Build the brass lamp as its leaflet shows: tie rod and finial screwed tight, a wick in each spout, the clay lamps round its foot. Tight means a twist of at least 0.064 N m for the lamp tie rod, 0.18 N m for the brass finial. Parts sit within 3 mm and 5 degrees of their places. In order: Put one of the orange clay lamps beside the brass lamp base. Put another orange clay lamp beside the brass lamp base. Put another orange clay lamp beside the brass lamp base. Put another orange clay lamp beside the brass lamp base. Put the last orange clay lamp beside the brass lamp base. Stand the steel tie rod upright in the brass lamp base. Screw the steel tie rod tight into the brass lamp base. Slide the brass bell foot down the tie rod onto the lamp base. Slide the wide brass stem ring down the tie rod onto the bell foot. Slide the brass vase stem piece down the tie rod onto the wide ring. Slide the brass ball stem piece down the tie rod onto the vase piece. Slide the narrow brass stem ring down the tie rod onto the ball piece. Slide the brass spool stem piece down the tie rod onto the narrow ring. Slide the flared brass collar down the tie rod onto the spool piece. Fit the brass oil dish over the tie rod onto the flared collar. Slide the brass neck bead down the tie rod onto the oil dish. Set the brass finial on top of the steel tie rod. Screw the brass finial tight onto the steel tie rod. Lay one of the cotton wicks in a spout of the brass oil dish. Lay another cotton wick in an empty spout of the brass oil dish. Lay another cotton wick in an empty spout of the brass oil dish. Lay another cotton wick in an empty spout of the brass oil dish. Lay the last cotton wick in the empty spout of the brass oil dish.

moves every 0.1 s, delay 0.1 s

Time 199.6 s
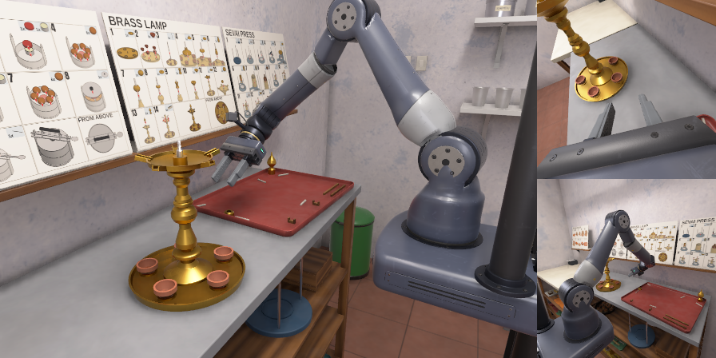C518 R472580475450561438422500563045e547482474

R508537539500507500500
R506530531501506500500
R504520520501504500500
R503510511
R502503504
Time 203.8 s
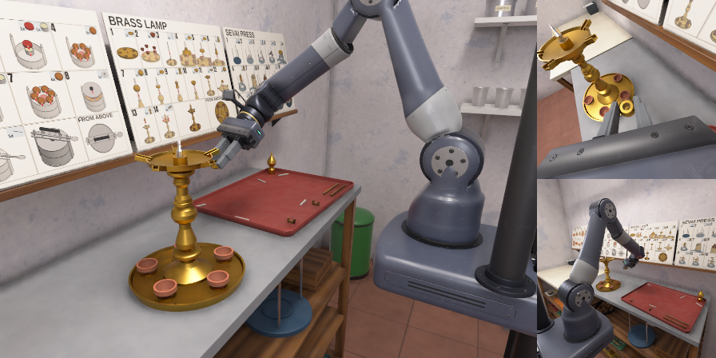C518 R468558456445562444429500570026e557469458

R496458454500498500500
R497460453500497500500
R497462454
R497467459499498500500
R498475470
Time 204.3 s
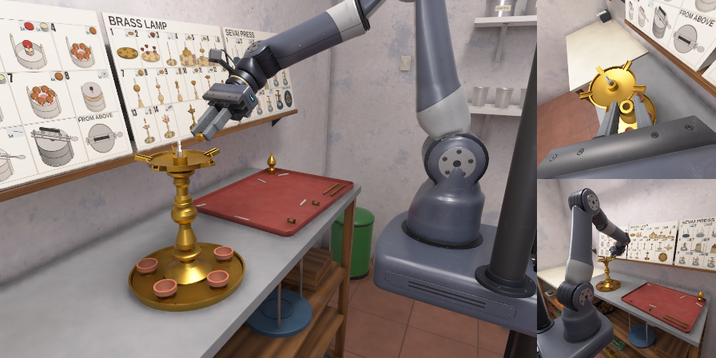C518 R466537431447562442426500567026e568461444

R499484481499498501500
R500493492
R500498498500500500500
hold
R501499501
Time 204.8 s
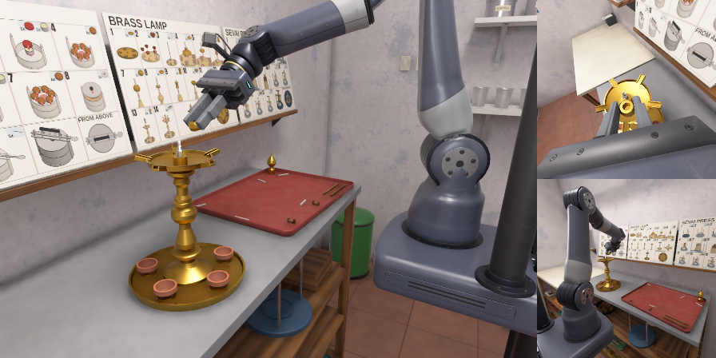C518 R465531424448562441425500566026e571460441

hold
hold
hold
R501500502
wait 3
R497499494
R493499487
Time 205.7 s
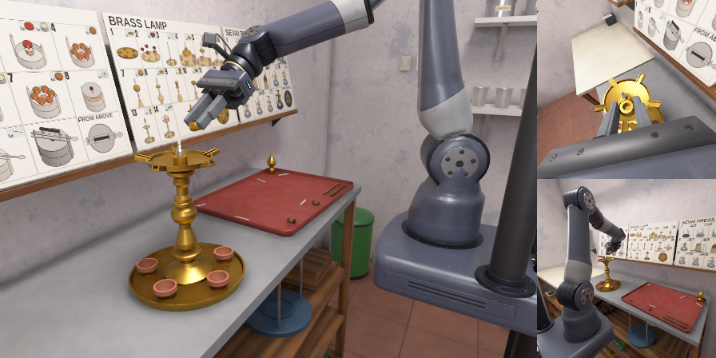C518 R465531424448562441425500566026e571460441

R489500480
R487502477
R490508483
R495513491
R499515498
